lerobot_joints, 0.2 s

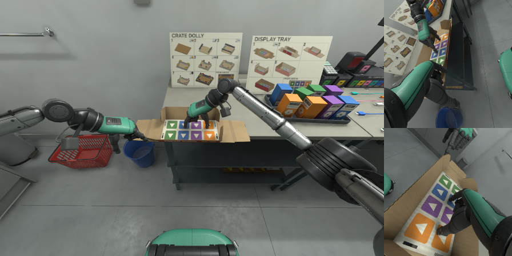R joints 65 24 -54 79 81 -74 -50, 551 -18 16, 5 0 -100, 1 100 0, 57, tips 15 -2 125, 14 96 126, 6 44 71, -10 41 63, -21 40 57. L joints 82 82 -83 122 101 -49 -30, 426 218 47, 0 0 -100, -46 89 0, 61, tips 15 5 125, 15 -99 126, 6 -43 74, -10 -40 66, -21 -39 59. Torso joints 209. Base. Head 0 38. Camera 155 0 437, 68 0 -74, 0 -100 0
{"right_j1.pos": 65.1, "right_j2.pos": 24.1, "right_j3.pos": -53.8, "right_j4.pos": 79.2, "right_j5.pos": 80.6, "right_j6.pos": -74.5, "right_j7.pos": -49.8, "right_grip.pos": 60, "right_thumb_x.pos": 14.7, "right_thumb_y.pos": -2.4, "right_thumb_z.pos": 124.8, "right_index_x.pos": 14.1, "right_index_y.pos": 96.1, "right_index_z.pos": 125.8, "right_middle_x.pos": 6.3, "right_middle_y.pos": 43.5, "right_middle_z.pos": 70.8, "right_ring_x.pos": -9.6, "right_ring_y.pos": 40.8, "right_ring_z.pos": 63.0, "right_little_x.pos": -21.1, "right_little_y.pos": 39.6, "right_little_z.pos": 57.0, "left_j1.pos": 82.2, "left_j2.pos": 81.8, "left_j3.pos": -82.9, "left_j4.pos": 121.6, "left_j5.pos": 100.5, "left_j6.pos": -49.4, "left_j7.pos": -30.3, "left_grip.pos": 63, "left_thumb_x.pos": 15.3, "left_thumb_y.pos": 4.7, "left_thumb_z.pos": 124.6, "left_index_x.pos": 15.1, "left_index_y.pos": -98.6, "left_index_z.pos": 125.8, "left_middle_x.pos": 5.9, "left_middle_y.pos": -43.2, "left_middle_z.pos": 73.7, "left_ring_x.pos": -9.7, "left_ring_y.pos": -40.1, "left_ring_z.pos": 66.0, "left_little_x.pos": -21.2, "left_little_y.pos": -38.7, "left_little_z.pos": 59.4, "t1.pos": 209.2, "forward.pos": 0.0, "left.pos": 0.0, "turn_left.pos": 0.0, "pan.pos": 0.1, "tilt.pos": 38.0}

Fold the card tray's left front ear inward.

{"right_j1.pos": 64.8, "right_j2.pos": 23.7, "right_j3.pos": -54.6, "right_j4.pos": 78.0, "right_j5.pos": 80.0, "right_j6.pos": -74.4, "right_j7.pos": -50.3, "right_grip.pos": 61, "right_thumb_x.pos": 15.4, "right_thumb_y.pos": -3.4, "right_thumb_z.pos": 124.8, "right_index_x.pos": 15.1, "right_index_y.pos": 96.4, "right_index_z.pos": 125.9, "right_middle_x.pos": 6.3, "right_middle_y.pos": 43.6, "right_middle_z.pos": 71.0, "right_ring_x.pos": -9.6, "right_ring_y.pos": 40.8, "right_ring_z.pos": 63.5, "right_little_x.pos": -20.8, "right_little_y.pos": 39.7, "right_little_z.pos": 57.0, "left_j1.pos": 87.1, "left_j2.pos": 74.7, "left_j3.pos": -87.0, "left_j4.pos": 114.0, "left_j5.pos": 101.6, "left_j6.pos": -50.0, "left_j7.pos": -30.8, "left_grip.pos": 63, "left_thumb_x.pos": 15.4, "left_thumb_y.pos": 4.8, "left_thumb_z.pos": 124.6, "left_index_x.pos": 15.5, "left_index_y.pos": -99.8, "left_index_z.pos": 125.9, "left_middle_x.pos": 6.0, "left_middle_y.pos": -43.2, "left_middle_z.pos": 72.9, "left_ring_x.pos": -9.8, "left_ring_y.pos": -40.2, "left_ring_z.pos": 65.7, "left_little_x.pos": -20.9, "left_little_y.pos": -38.8, "left_little_z.pos": 59.4, "t1.pos": 209.2, "forward.pos": -0.1, "left.pos": 0.1, "turn_left.pos": 0.0, "pan.pos": 0.1, "tilt.pos": 38.0}
